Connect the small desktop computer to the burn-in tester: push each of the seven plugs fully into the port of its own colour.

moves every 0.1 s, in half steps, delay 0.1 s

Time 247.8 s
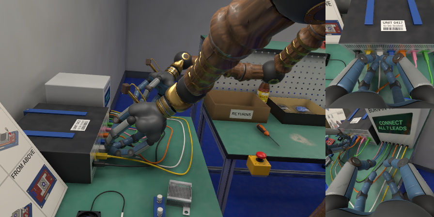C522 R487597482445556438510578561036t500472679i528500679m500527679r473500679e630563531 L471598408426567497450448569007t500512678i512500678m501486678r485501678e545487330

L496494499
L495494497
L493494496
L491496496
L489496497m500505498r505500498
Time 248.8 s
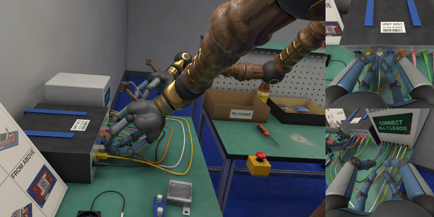C522 R488597482445556438510578561036t500472679i528500679m500527679r473500679e630563531 L471597408427568497449448569008t500512678i511499678m499484679r484499679e545486330

hold
hold
hold
L490498494
L495500495
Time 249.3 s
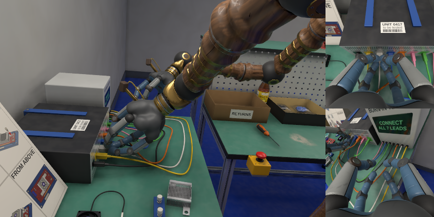C522 R488597482445556438510578561036t500472679i528500679m500527679r473500679e630563531 L470597408427568497449448569009t500512678i511499678m499483679r483499679e545486330

L498502499
L499500498
L499498498t500501500i500501499m500503498r503500498
L501496498t500504501i504501501m500499500r499500500
L504488499t500506501i507501501m500497500r497500500
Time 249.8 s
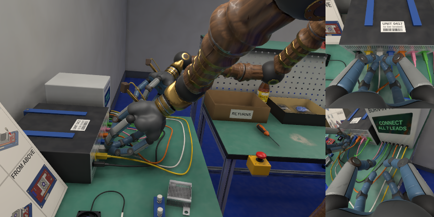C522 R487597482445556438510578561036t500472679i528500679m500527679r473500679e630563531 L471597408426567497449448569008t500512678i512500678m500485679r485500679e544486330

L508482498t500506501m499496500r496500500
L512478499
L518474499t500503500i503500500m500497500r497500500
Re494498500 L540464504501500498500t500507500i508500500m500493500r493500500e499470498
L561454511501500496500t500512500i513500500m500488500r488500500
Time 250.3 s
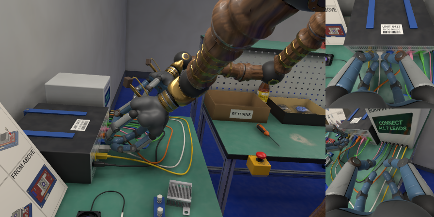C522 R487597482445556438510578561036t500472679i528500679m500527679r473500679e630563531 L474592408426567497450448569020t500520679i519500678m500481678r481500678e545481328

L577454519500500492500t500514500i515500500m500485500r485500500
L585466523499500490500i511500501m500489501r489500501
L577476523499500490500e500478516
L561482519499498490500
L539488512
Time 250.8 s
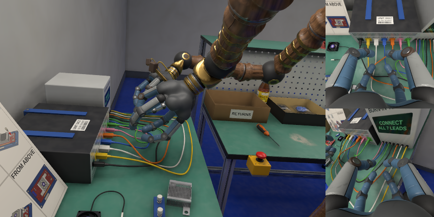C522 R488597482445556438510578561036t500472679i528500679m500527679r473500679e630563531 L494582414431572498446451569049t500534679i534500679m500466679r466500679e545473329

L520496505499500496500
L508498500
hold
hold
hold
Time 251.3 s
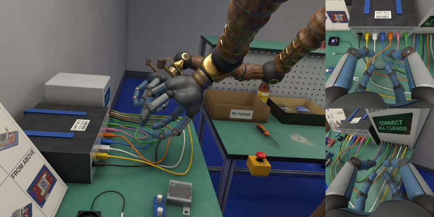C522 R487597482445556438510578561036t500472679i528500679m500527679r473500679e630563531 L498582415433574497445453569049t500535679i534500679m500466679r466500679e545472330

hold
hold
hold
hold
hold
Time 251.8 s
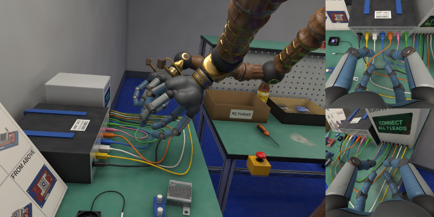C522 R487597482445556438510578561036t500472679i528500679m500527679r473500679e630563531 L498582415433574497445453569049t500535679i534500679m500466679r466500679e545472330

hold
hold
hold
hold
hold
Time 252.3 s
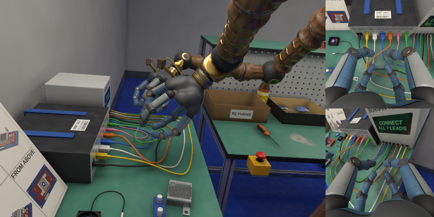C522 R487597482445556438510578561036t500472679i528500679m500527679r473500679e630563531 L498582415433574497445453569049t500535679i534500679m500466679r466500679e545472330

done
